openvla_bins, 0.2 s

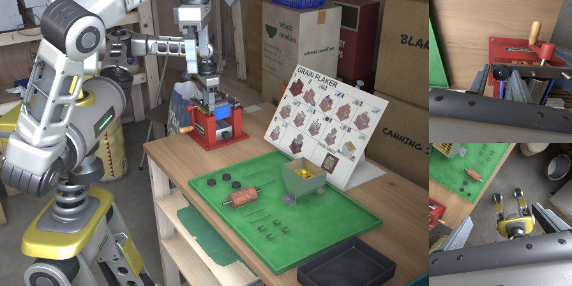R -35 -186 1000, 5 88 48, -18 48 -86, 110. L -19 -136 1633, 5 88 48, -35 -43 83, 41. Base. Camera 817, -5 -88 -48

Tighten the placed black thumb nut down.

128 128 128 128 128 128 255 128 128 128 128 128 128 98 128 128 128
